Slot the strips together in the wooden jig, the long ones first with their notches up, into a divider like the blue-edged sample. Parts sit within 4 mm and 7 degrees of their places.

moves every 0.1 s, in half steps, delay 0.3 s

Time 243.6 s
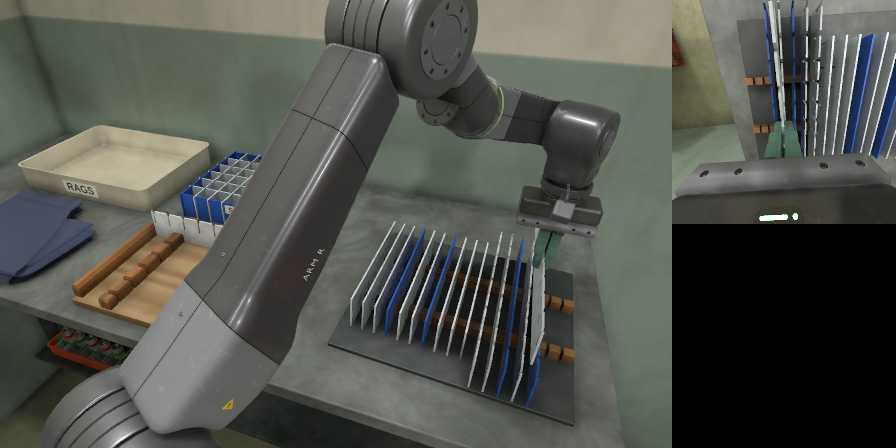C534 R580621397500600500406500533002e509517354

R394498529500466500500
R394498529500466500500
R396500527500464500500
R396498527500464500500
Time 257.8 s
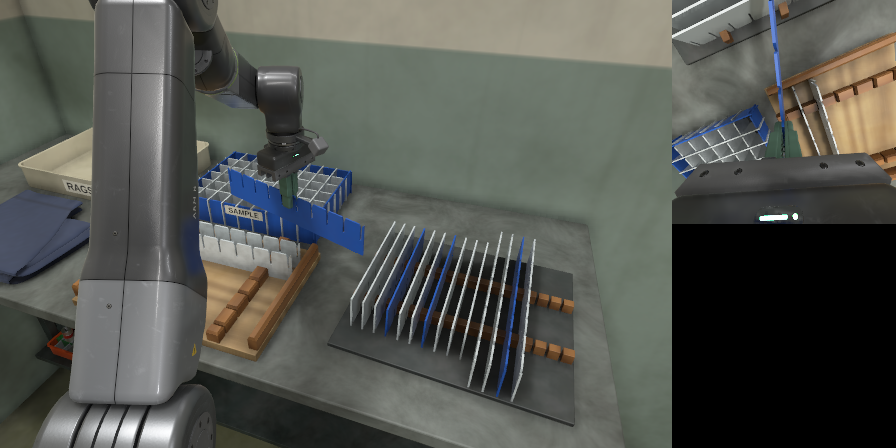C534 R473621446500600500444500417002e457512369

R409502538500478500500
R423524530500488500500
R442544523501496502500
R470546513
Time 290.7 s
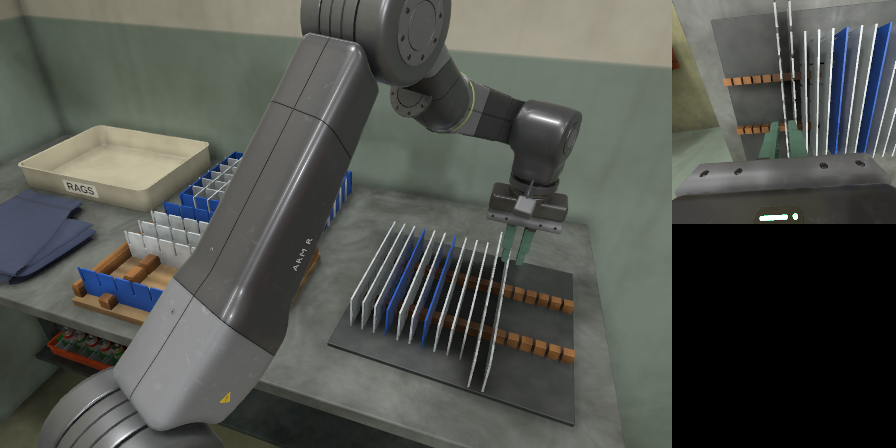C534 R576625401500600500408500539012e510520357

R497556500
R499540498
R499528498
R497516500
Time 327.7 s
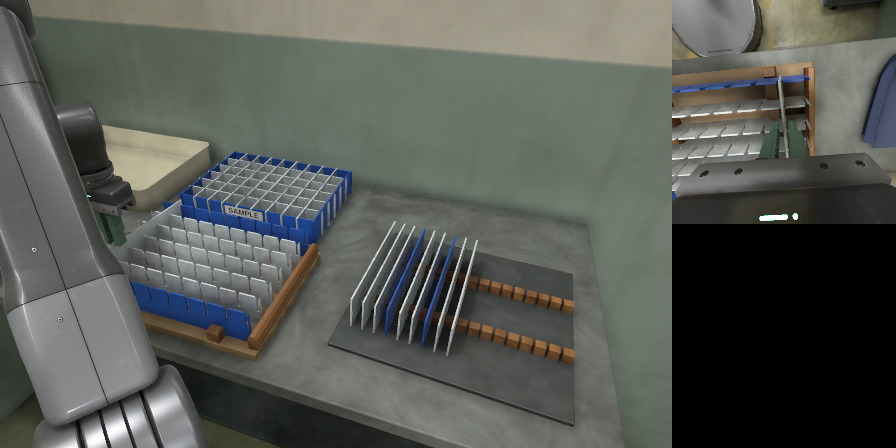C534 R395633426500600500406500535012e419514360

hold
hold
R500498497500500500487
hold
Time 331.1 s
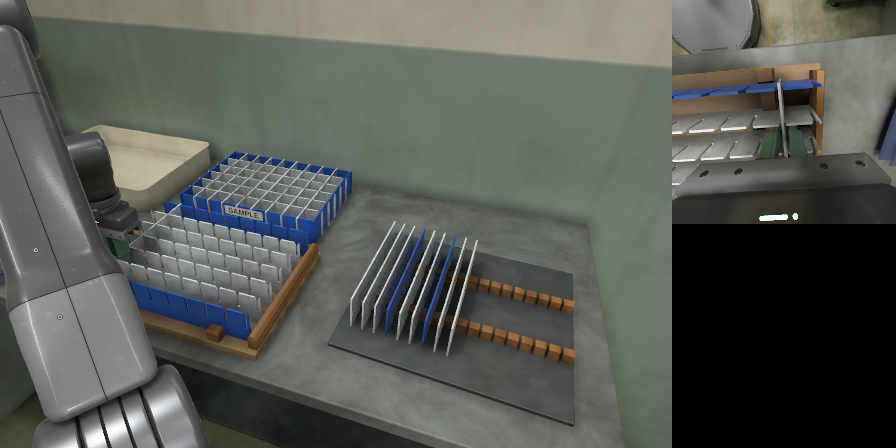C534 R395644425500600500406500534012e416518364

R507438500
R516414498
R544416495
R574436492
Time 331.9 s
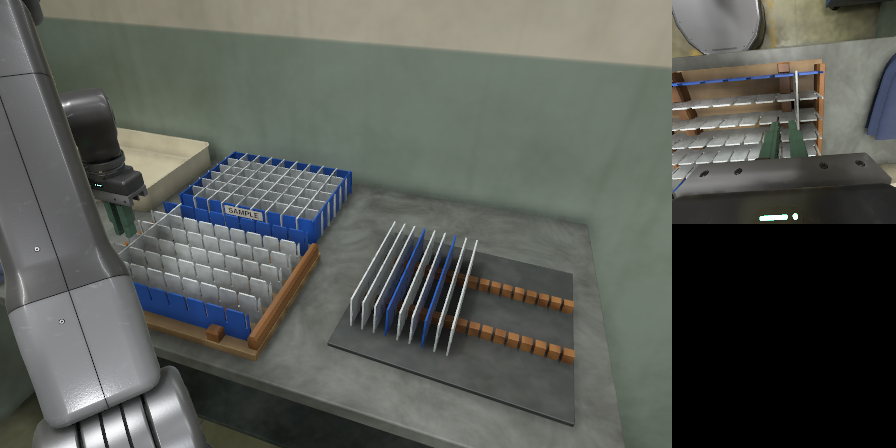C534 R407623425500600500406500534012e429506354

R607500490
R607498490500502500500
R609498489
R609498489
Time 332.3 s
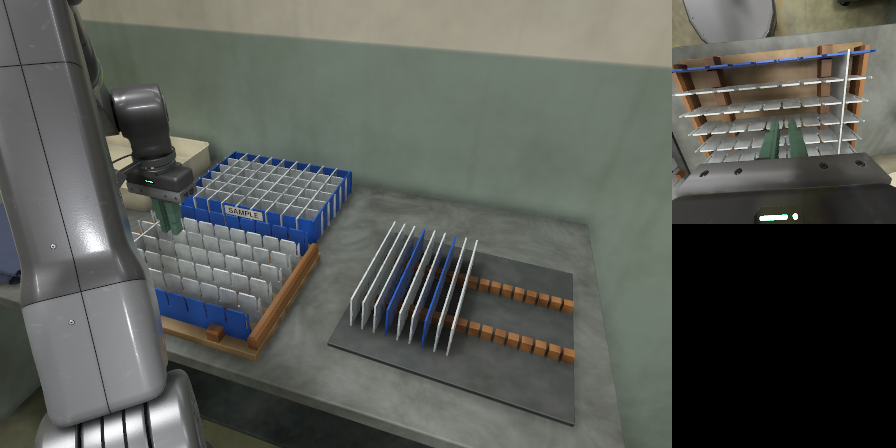C534 R431623423499600500406499535012e440503353

R607500490
R607500490
R607500490500502497500
R607498490
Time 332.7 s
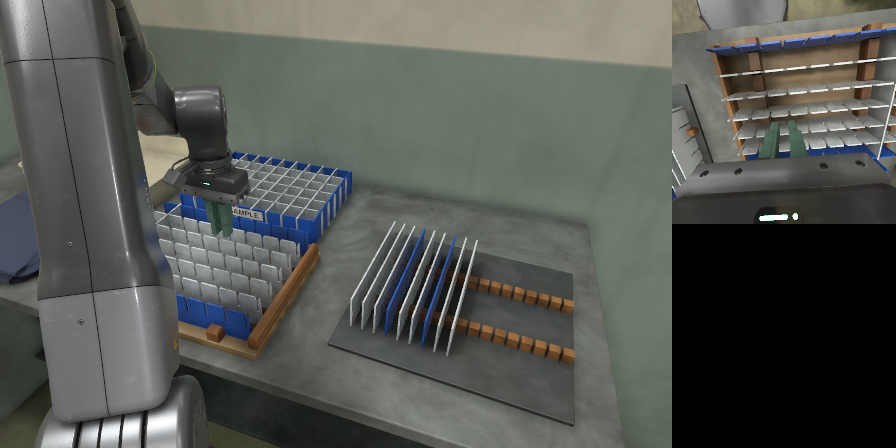C534 R454622421499600500407499536012e450501353

R607498490
R607500490500502500500
R606500489
R606498489
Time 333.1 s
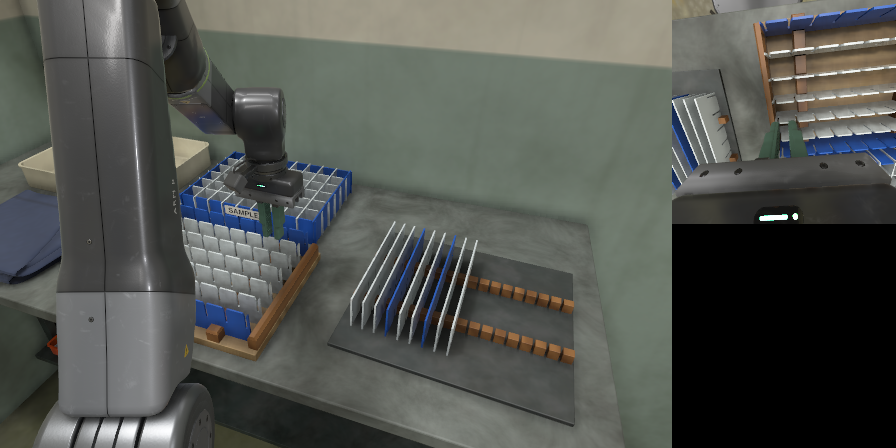C534 R478623419500600500407499537012e460502353

R606498489
R606500491
R606500491499502498500
R606498489
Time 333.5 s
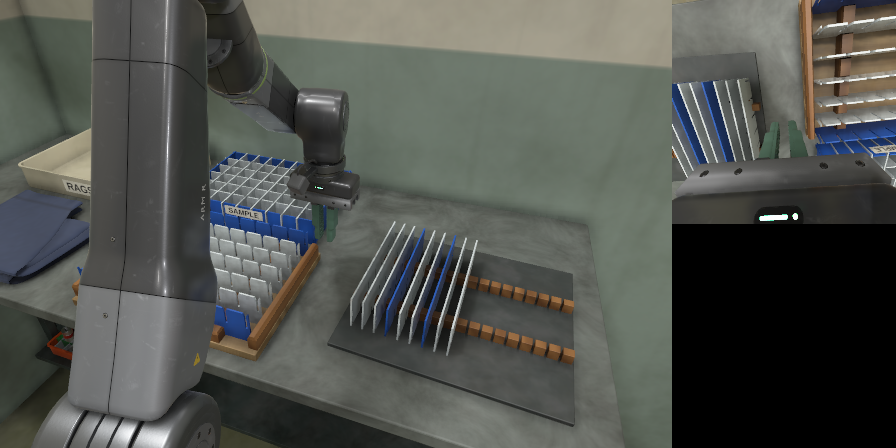C534 R502623417499600500407499537012e472504355

R606498489
R606498491502502499500
R606500491
R604500490
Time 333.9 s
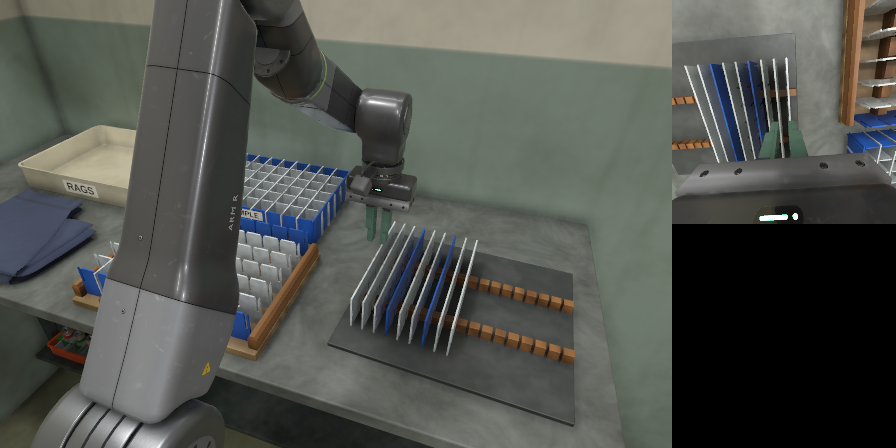C534 R526623416499600500408499538012e483508358

R603498491
R593498491
R570500493
R542500496
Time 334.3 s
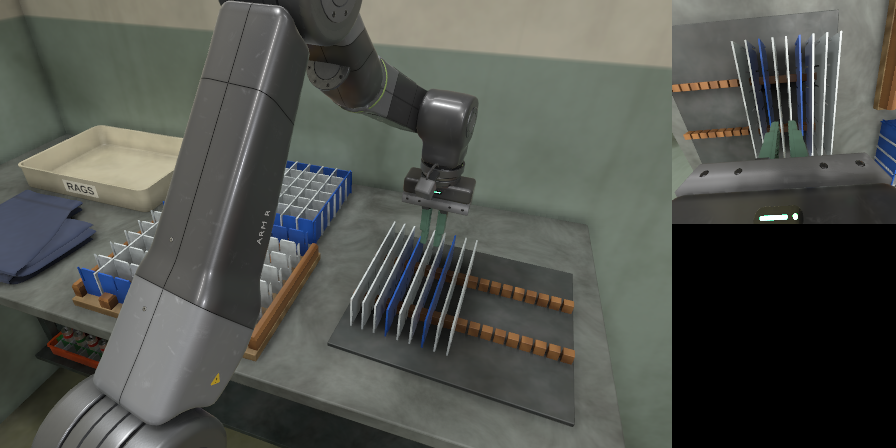C534 R550623414499600500408499539012e496514360

R518498497
hold
hold
hold
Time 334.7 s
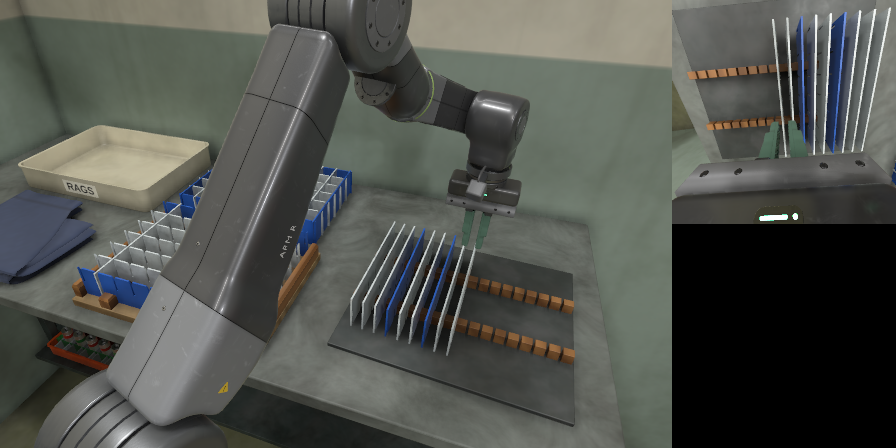C534 R564623413499600500408499539012e502518360

hold
R497498500
R496498501
R494498502
hold
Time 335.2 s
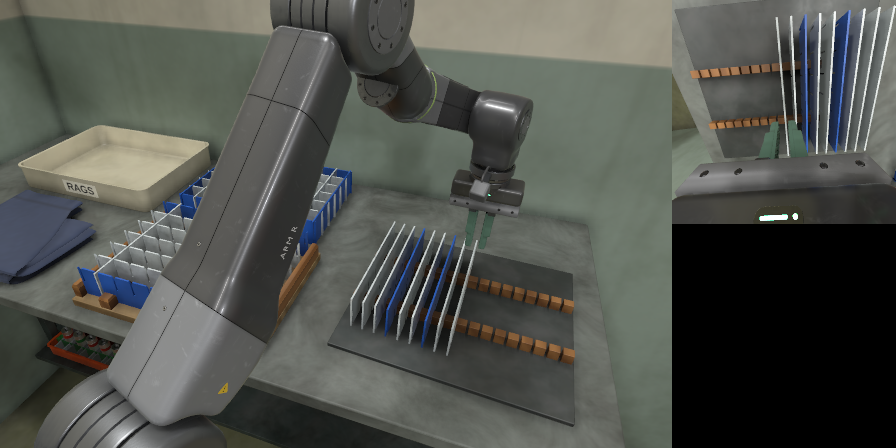C534 R564623413500600500408499539012e502518360

hold
hold
R498514497
R498534497500502500500
R500558497
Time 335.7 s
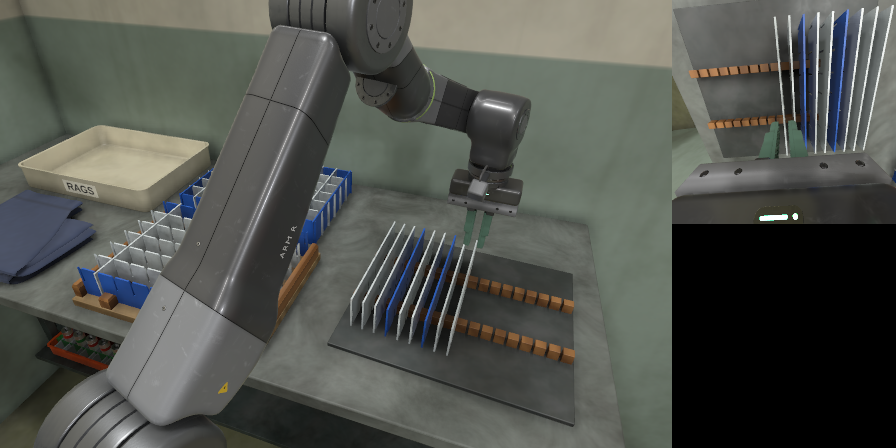C534 R563623413500600500408499539012e502518361

R500572497499500498500
R498570497499500498500
R496554498
R497540500
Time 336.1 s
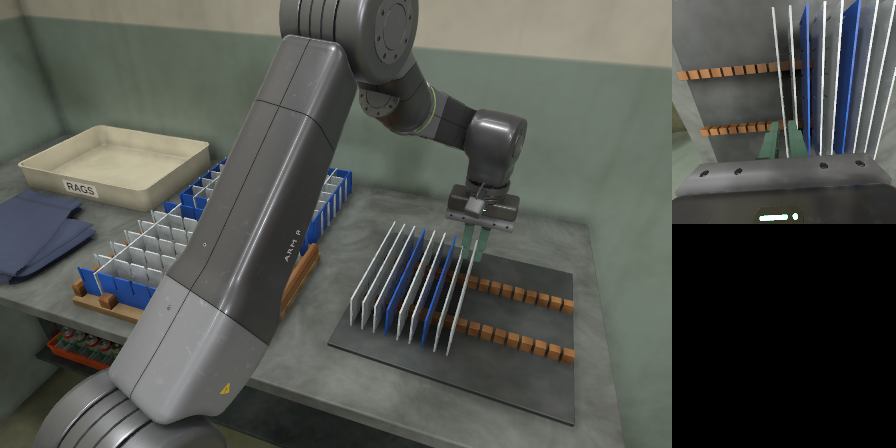C534 R563635413500600500408500540012e505523364

R499530498
R499516498
hold
hold
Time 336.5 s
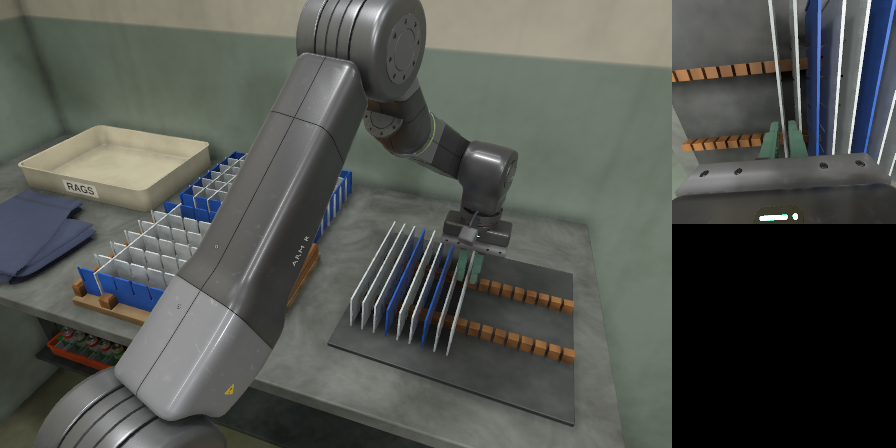C534 R563645413500600500408500540012e508527368

R497496500500500500488
hold
hold
hold
hold
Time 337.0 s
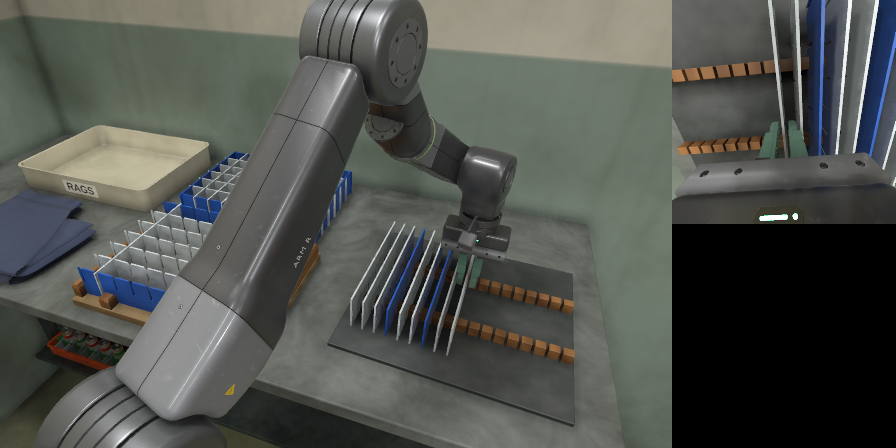C534 R563646413500600500408500540012e508528368

hold
R499482498
R499462498
R499436498
R496416501
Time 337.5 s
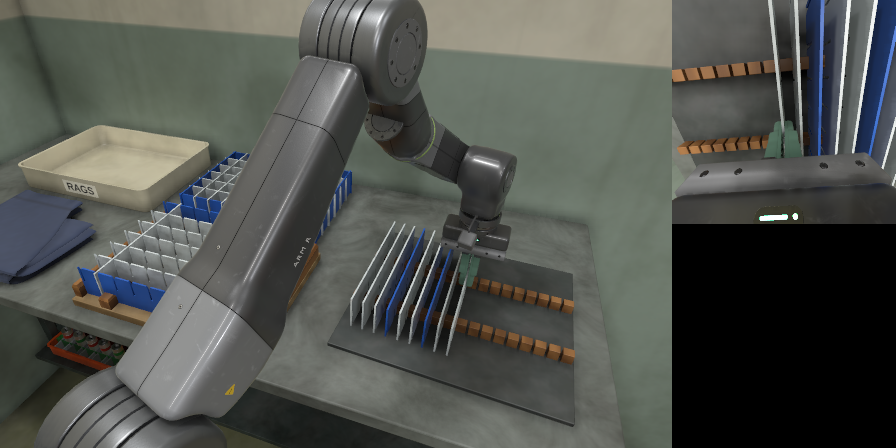C534 R563644413500600500408500540002e507527367

R481408501
R459416505
R430448512
R403480517
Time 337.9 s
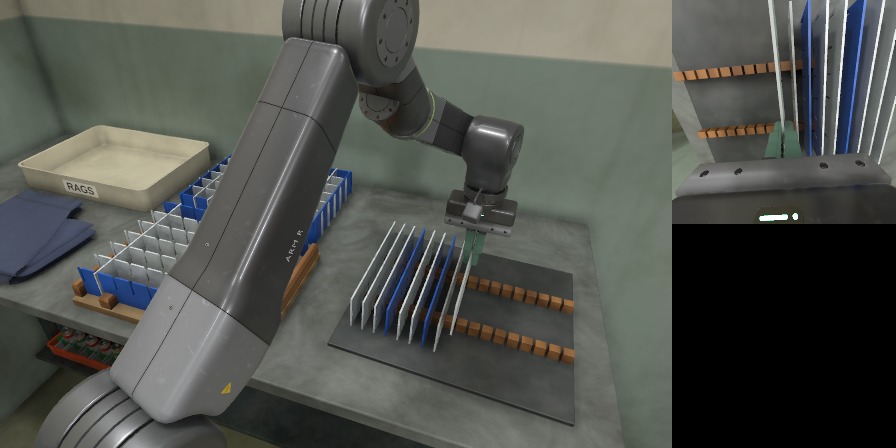C534 R562628413500600500408500540002e502519362

R391494521
R390496519
R390498519501498502500
R390500519
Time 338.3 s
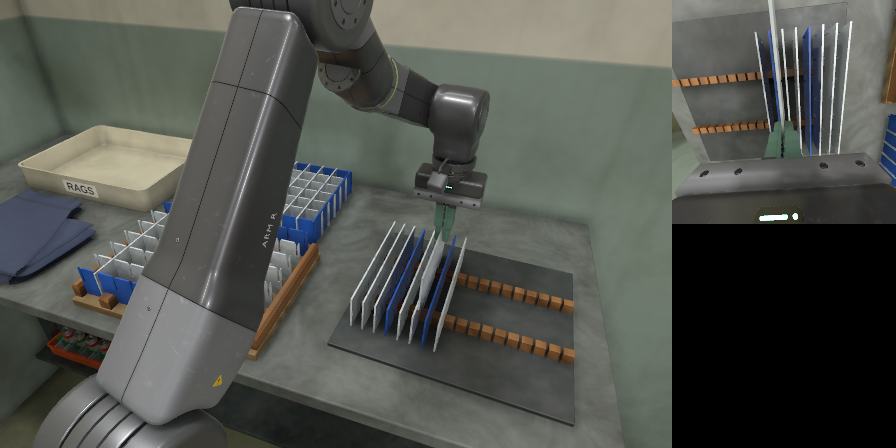C534 R543621417500600500408500540002e490511360

R391500518
R393498520500498500500
R393498520
R391498518
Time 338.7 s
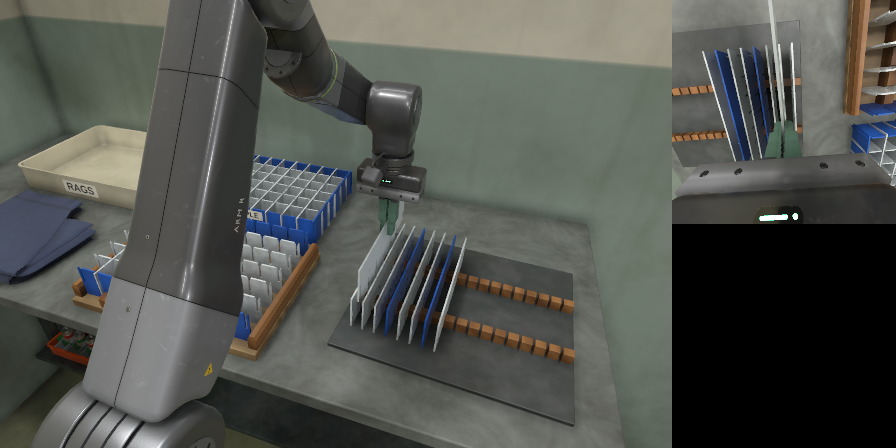C534 R519621421500600500408500539002e478507359

R391498518
R393500520
R393500520
R391498518501498502500
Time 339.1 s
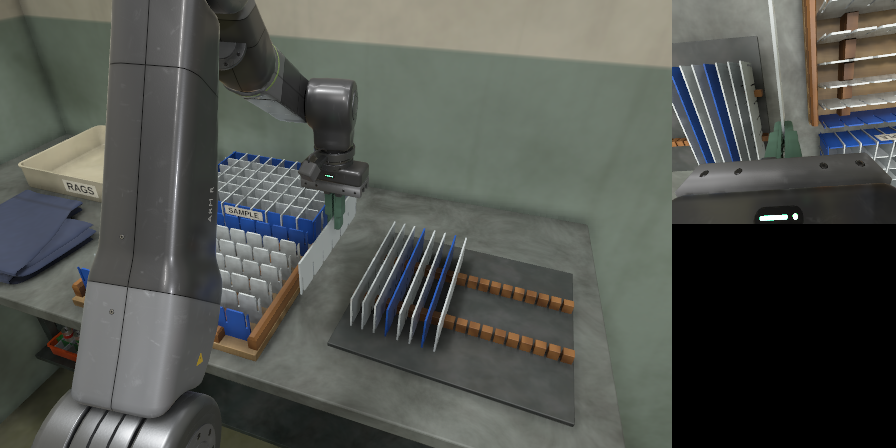C534 R495621426501600500408501538002e466505359

R391498518
R394498519500498500500
R394500519
R393500520
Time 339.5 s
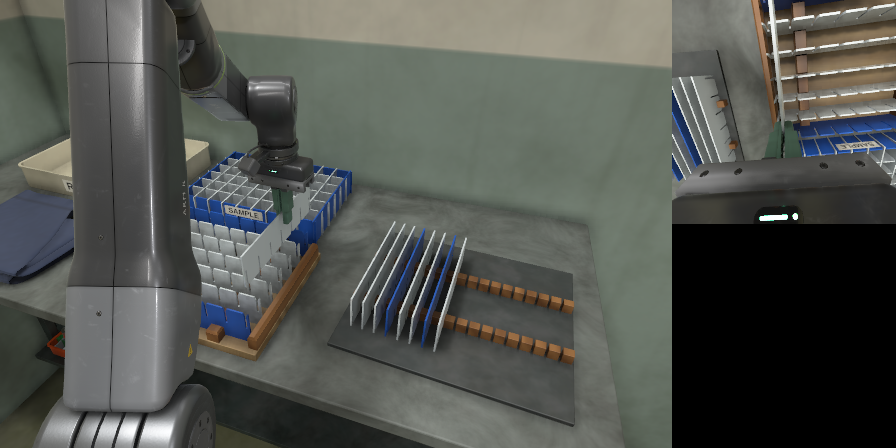C534 R471621430500600500407500537002e456505359

R393498520500498503500
R394498519
R393500517
R393502517
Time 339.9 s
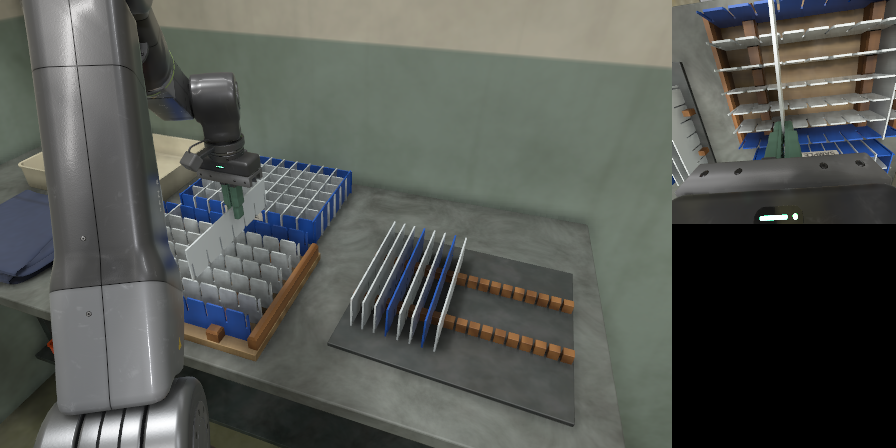C534 R447621435501600499407501536002e445507361

R397506519501498502500
R405510516
R427508512
R453504507
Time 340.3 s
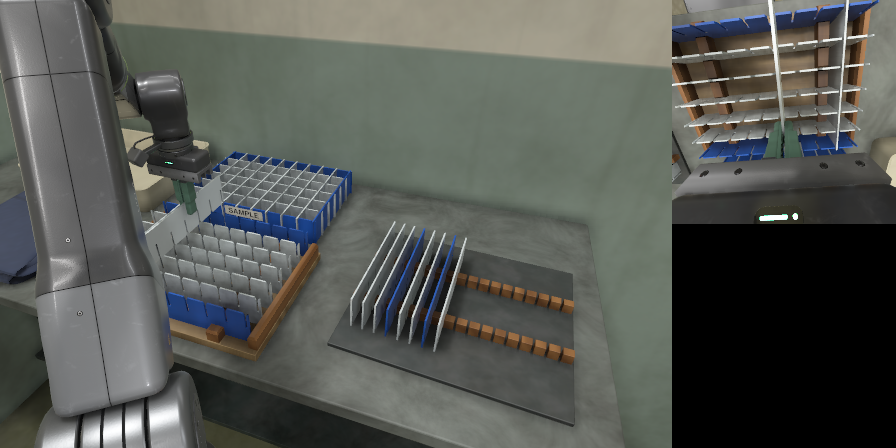C534 R423622440500600499407500535002e434511364

R481502501
hold
R500498497
hold
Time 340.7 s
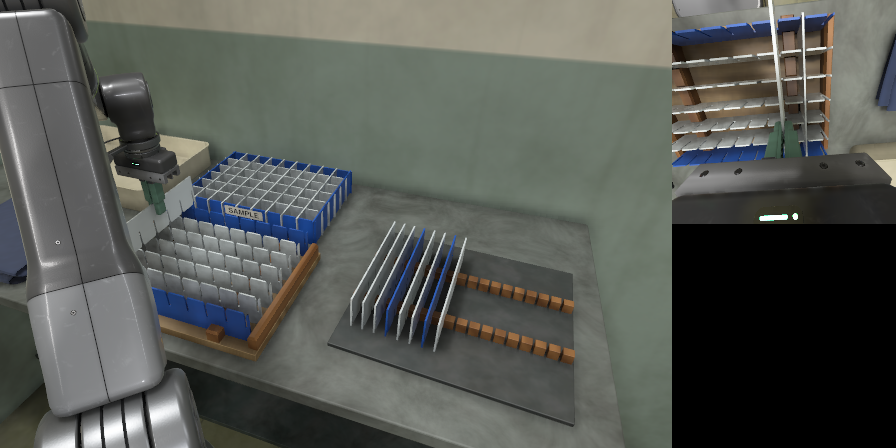C534 R411624442500600500406500535002e428514366

hold
hold
R505498496
hold
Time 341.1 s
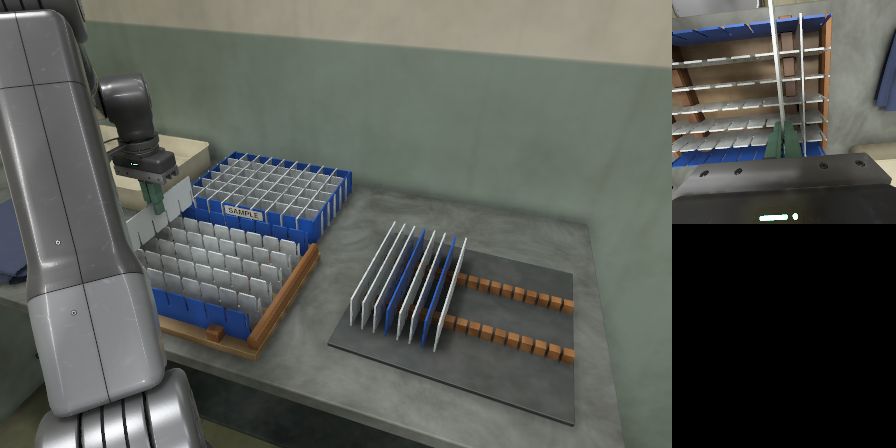C534 R411624442500600500406500535002e428514366

R505498496
hold
hold
hold
R499506498502500499500
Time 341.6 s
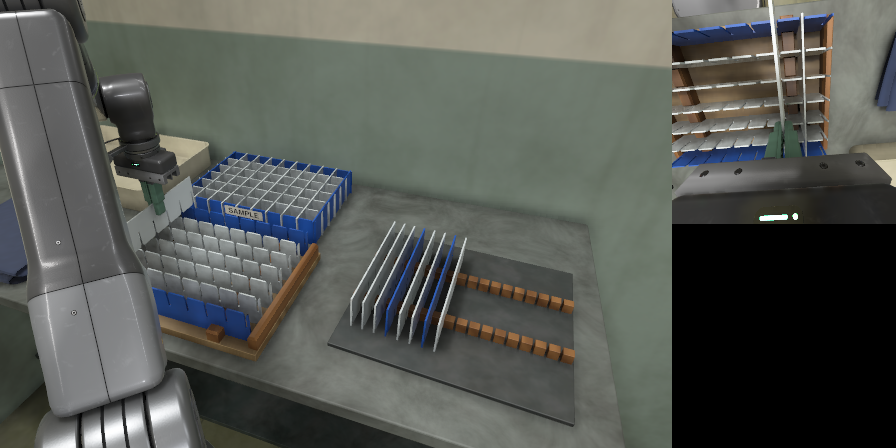C534 R412624442500600500406500535002e428514366

R498516501
R500532500
R502544499
R500544497
R500542497
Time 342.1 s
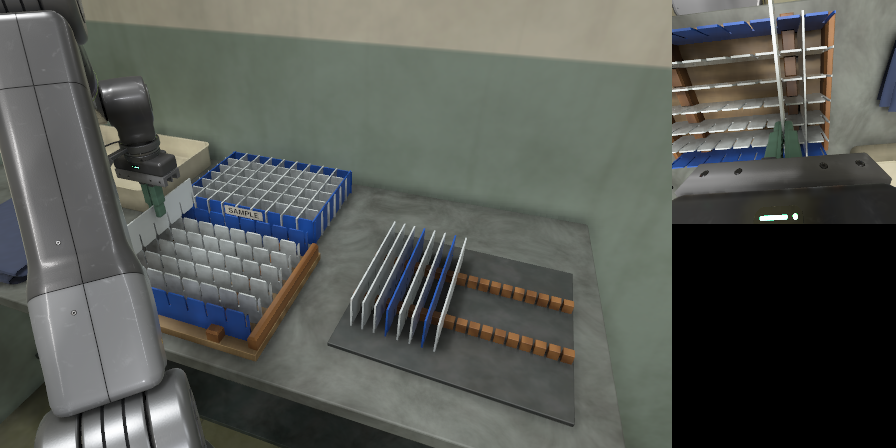C534 R412627442500600500406500535002e427516368

R500540497
R502538496
R502534496
R501536492
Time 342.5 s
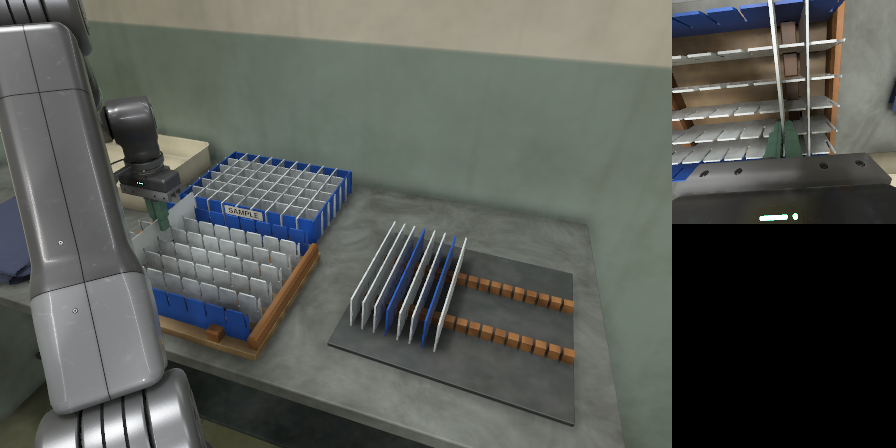C534 R412636442500600500406500535003e426520372

R500540490
R498540491
hold
hold
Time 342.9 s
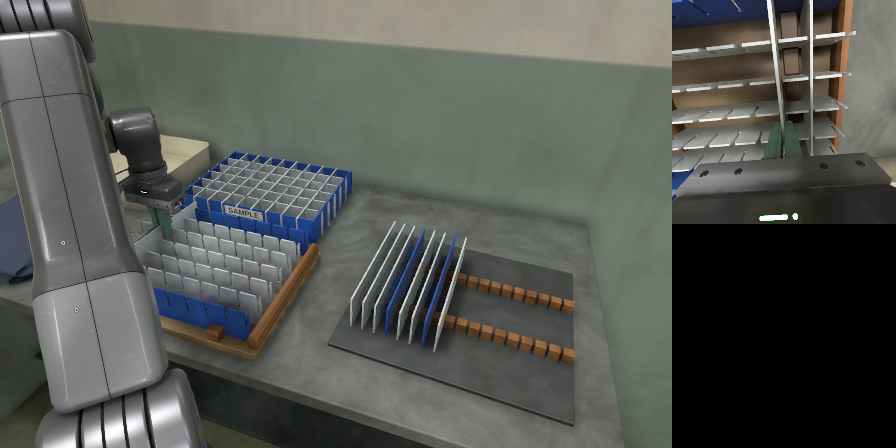C534 R412640443500600501406500535003e425521373

hold
R500500500500500500500
hold
hold
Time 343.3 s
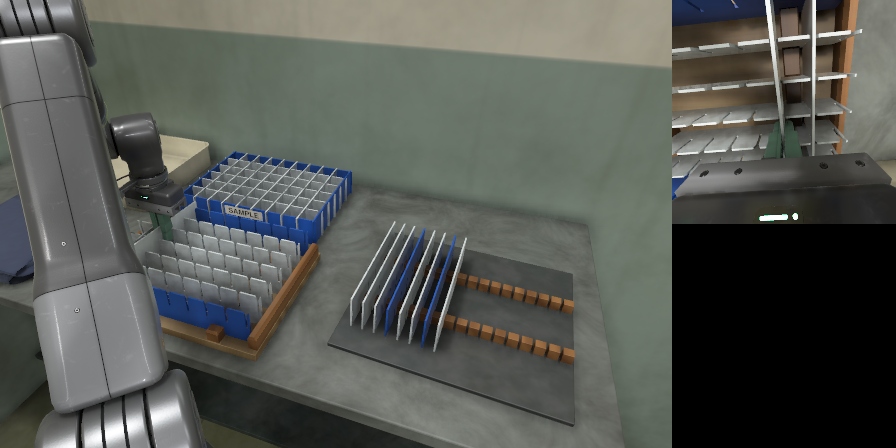C534 R412642443500600501406500535002e425522374

hold
R502498499
hold
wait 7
R502498499500500500510
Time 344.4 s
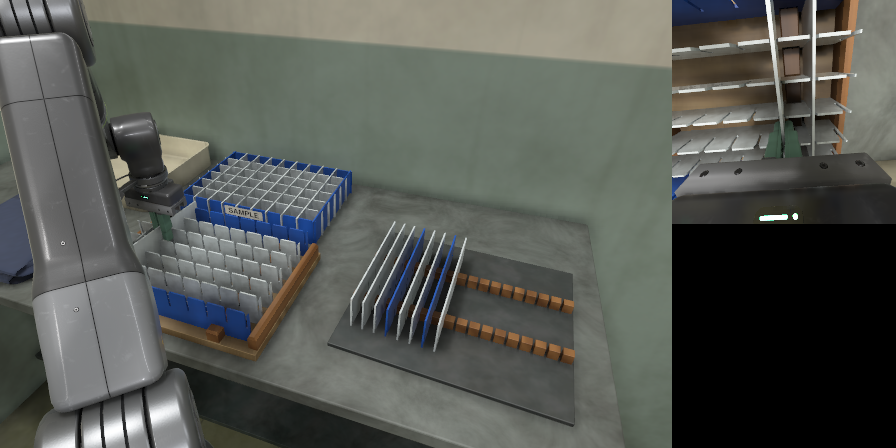C534 R412641443500600501406500535002e425522373

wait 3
R501498494
R500498493497500500500
R500484493
R501458494
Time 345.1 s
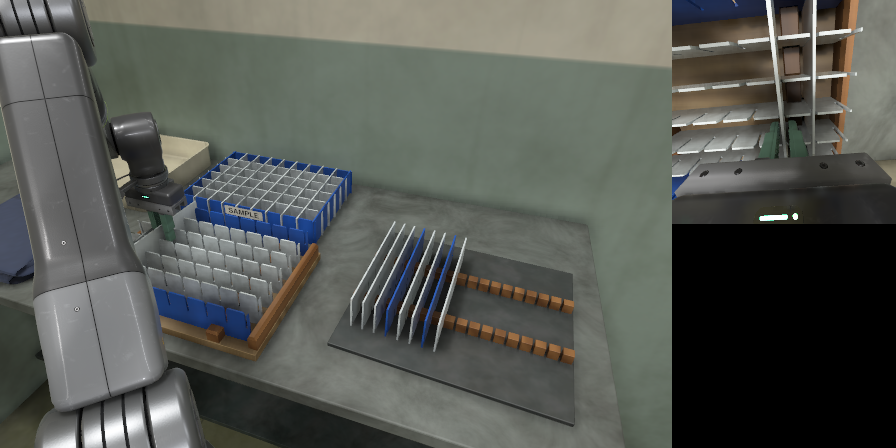C534 R412641443500600501406500535012e425522373

R501436494
R500430493
R493444478
R484472452
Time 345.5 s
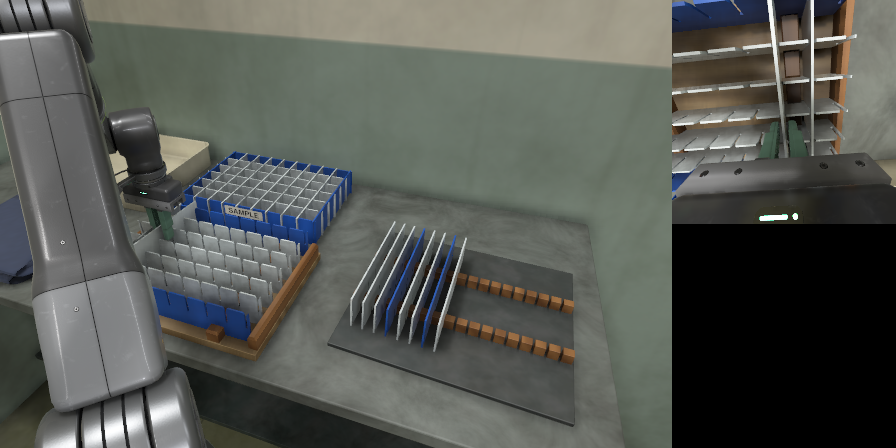C534 R412635442501600500406501535012e426518370

R477492432
R475498426
R478498437
R485498454
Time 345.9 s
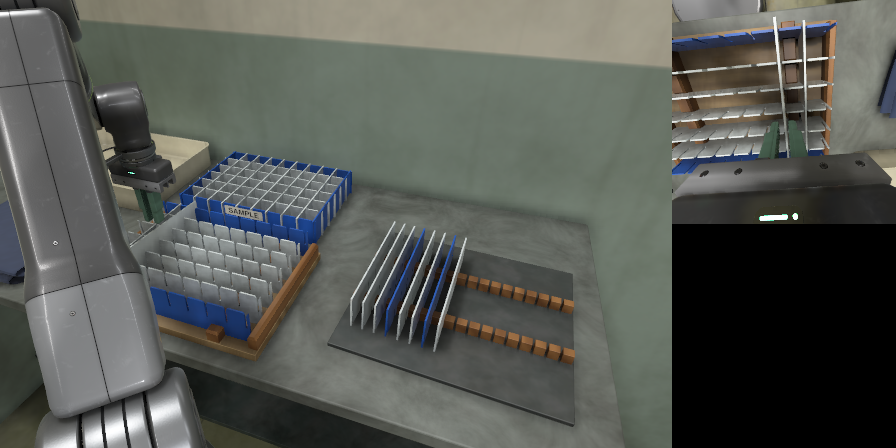C534 R409626435501600500406500535012e427511361

R491498472
hold
hold
R502500499
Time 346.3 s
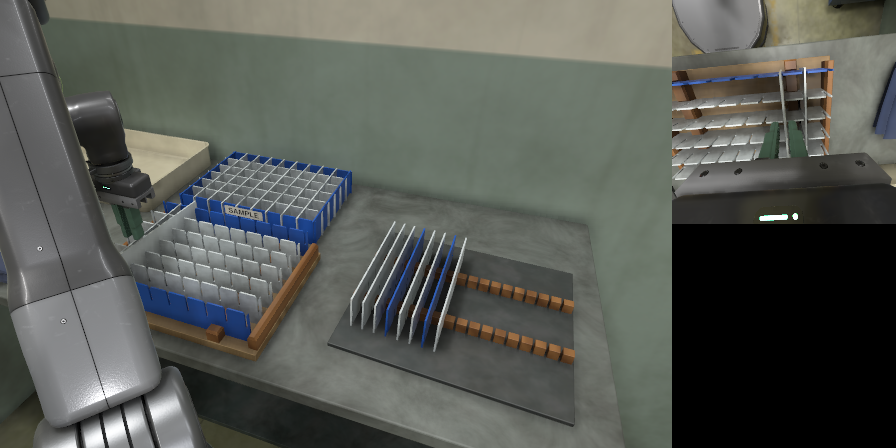C534 R405626423501600500406501535012e426508355

hold
hold
R502508499
R502520499501500502500
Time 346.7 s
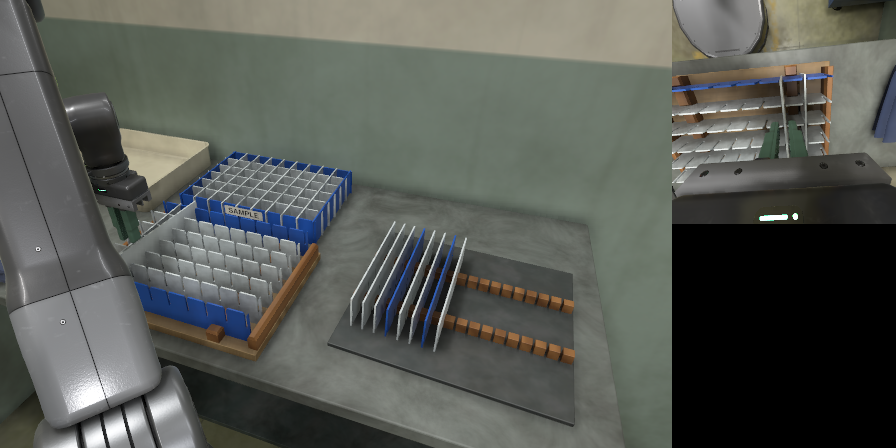C534 R404626422501600500406501535012e425508355

R502532499
R502538496
R502536496
R502526499
R502512499
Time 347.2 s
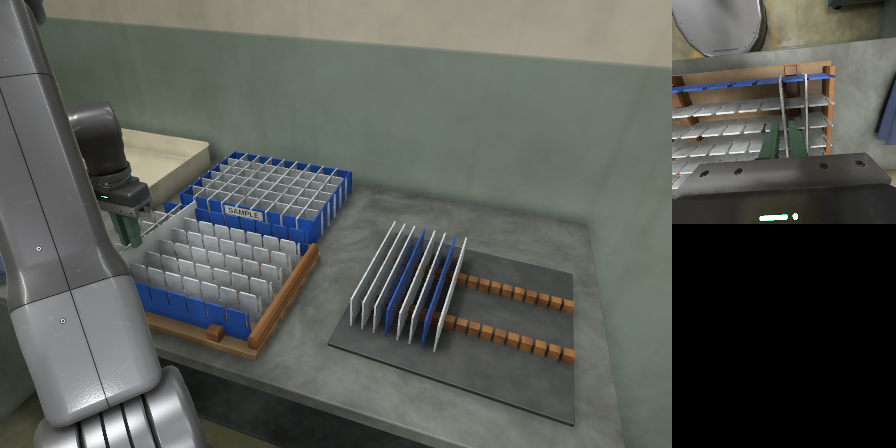C534 R404632423500600500406500535012e424510358

hold
hold
R502498499501498502487
hold
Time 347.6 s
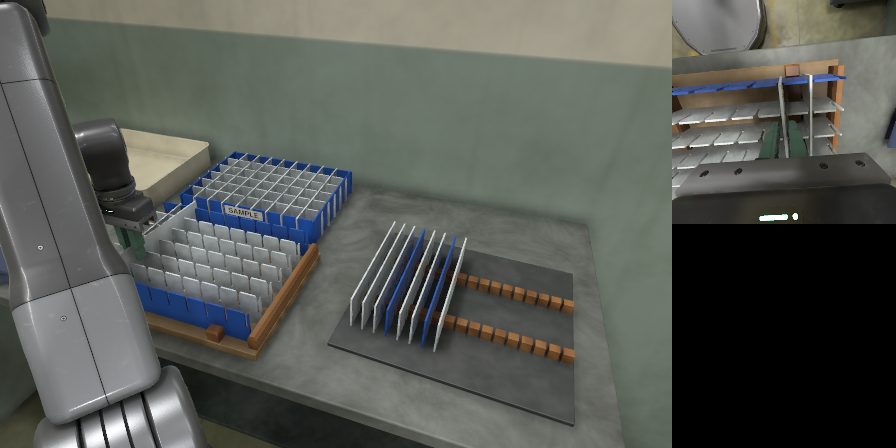C534 R405637422500600500406500535012e423512360

R500498497500500500500
hold
R500502497
R499508496
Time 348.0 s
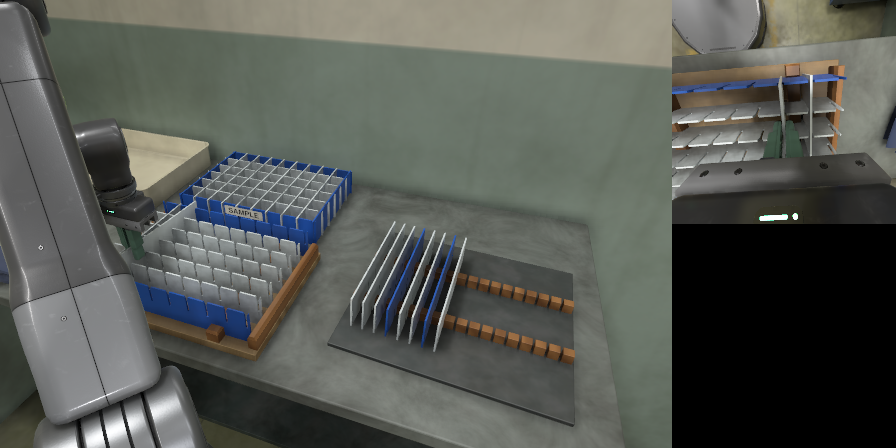C534 R405637422499600500406499534002e423512360

R500514497
R502518499
R502520499
R500520497
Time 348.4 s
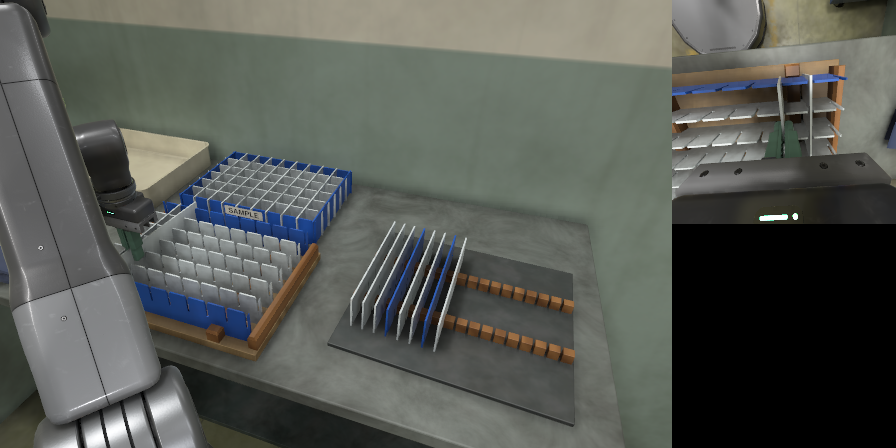C534 R404638422500600501406500534002e422512360

R500518497
R503516500
R504516502
R504516502
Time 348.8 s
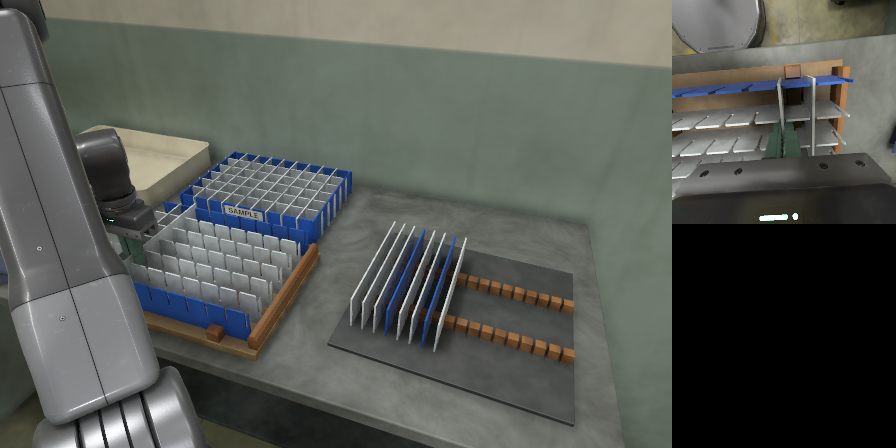C534 R404642422500600501406500534003e421514362

R504514502
hold
hold
R502500499
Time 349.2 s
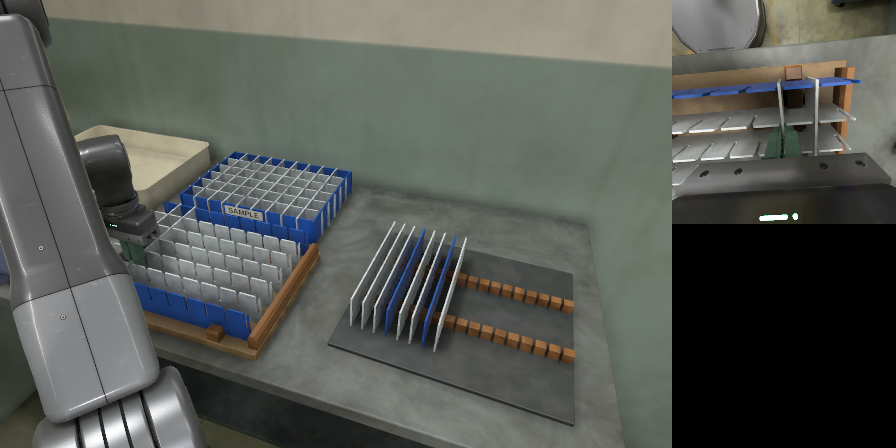C534 R404644422499600500406499534002e421515363

hold
hold
R503500500
R502498499
hold
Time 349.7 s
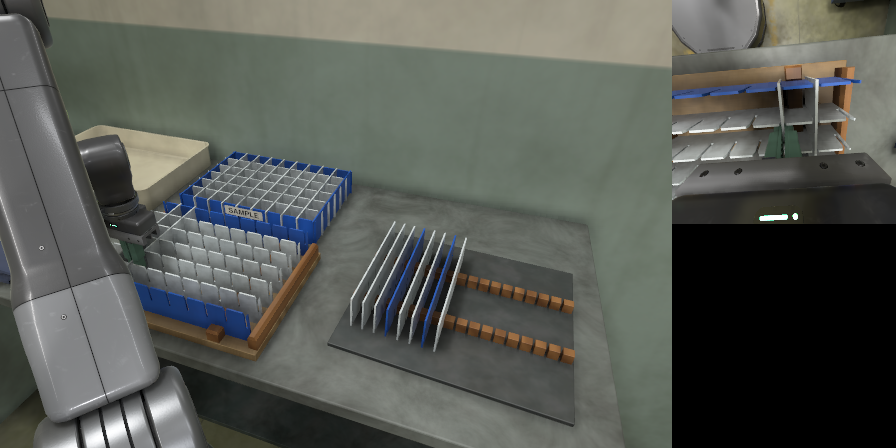C534 R404644422500600500406500534002e421515363

hold
hold
R502498499500500500510
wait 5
R500496497
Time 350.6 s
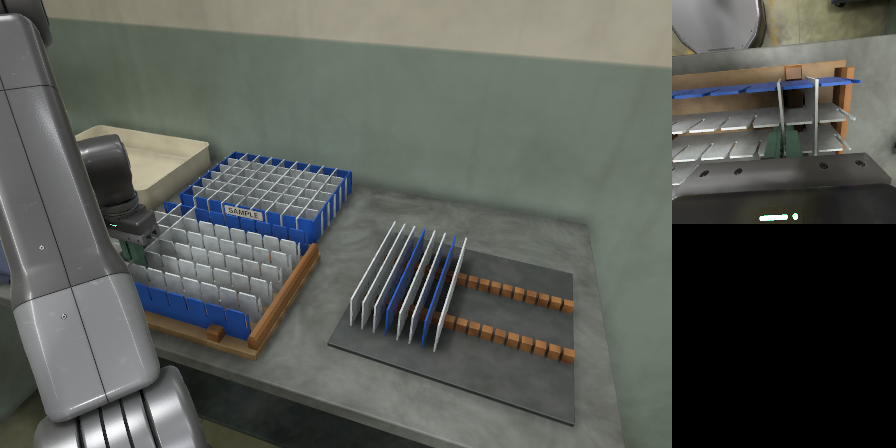C534 R404644422500600500406500534012e421515363

R502486499
R504470502
R507440500
R516416498
R542416496
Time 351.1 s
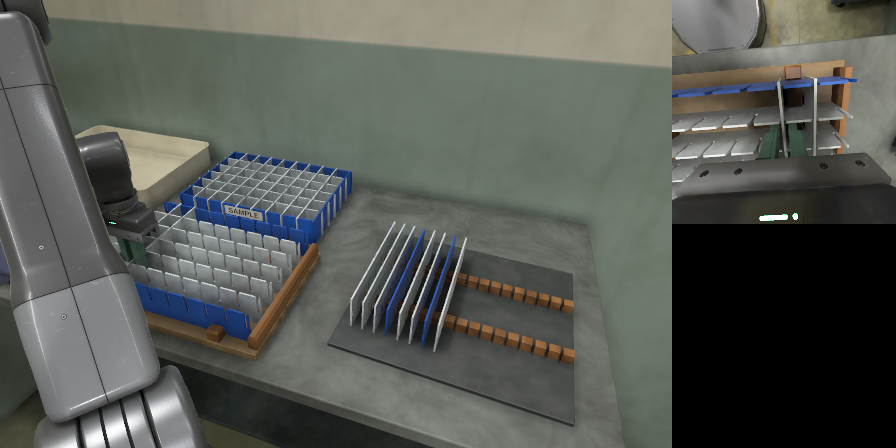C534 R404641422500600500406500534012e422514362

R569434496
R591464495
R602488494502502499500
R607498493
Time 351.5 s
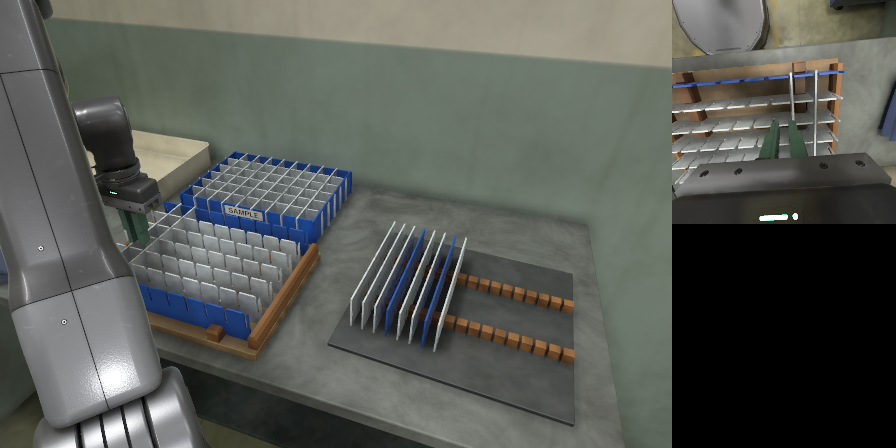C534 R413624422499600500406499534012e431505353

R606498491
R606498491
R607500493500502500500
R607500493
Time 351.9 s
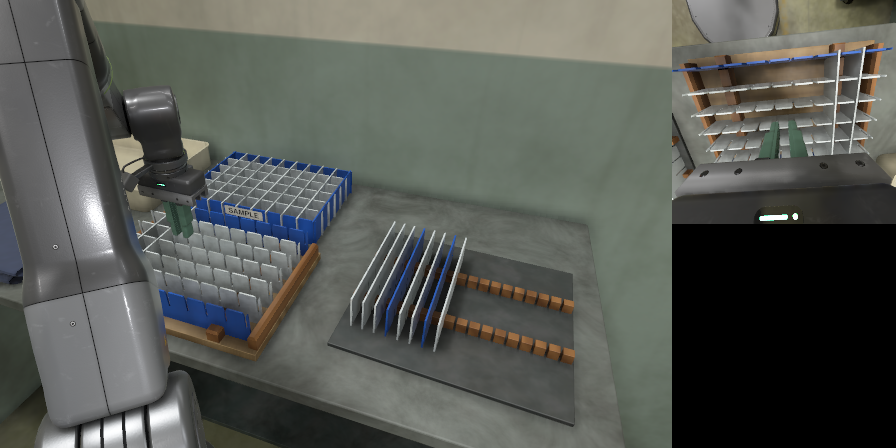C534 R436622421500600501406499535012e441502351

R607498493
R607498493
R607498493499502498500
R604500493
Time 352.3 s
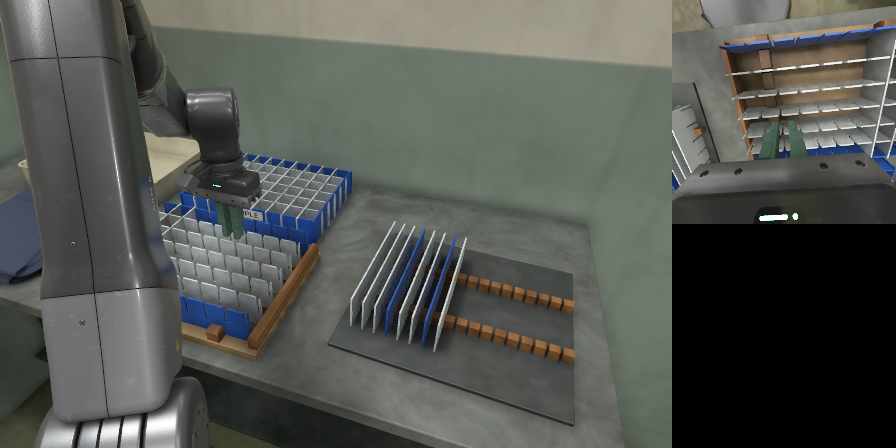C534 R460623420499600501407499536012e451501352

R604500493
R607498493
R607498493502502499500
R605500494
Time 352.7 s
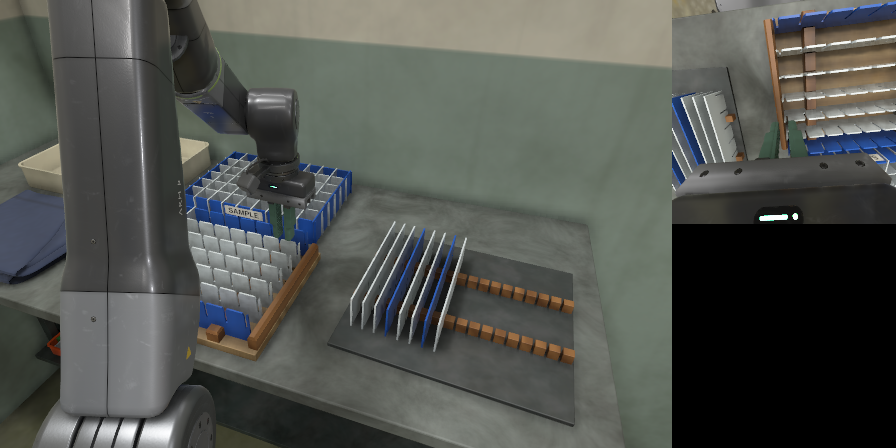C534 R483623419499600500407499537012e461502353

R604500493
R604498493499502498500
R604498493
R604500493
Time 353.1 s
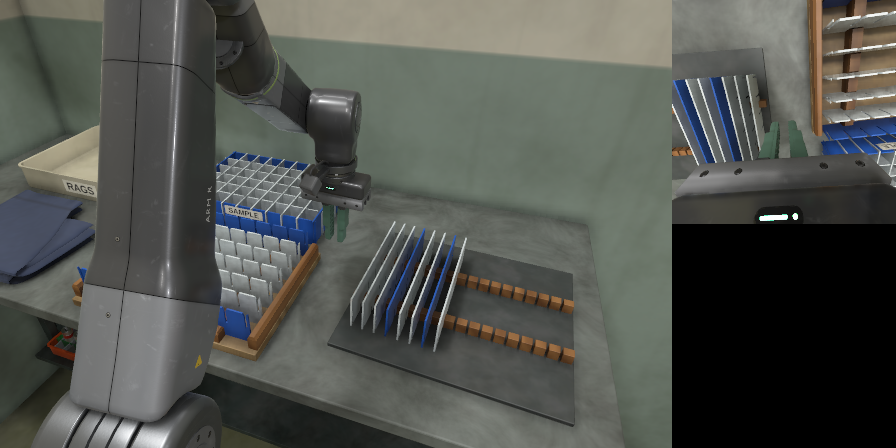C534 R507623417499600501407499538012e472504355

R605500494
R605498494
R604498493502502499500
R600500493
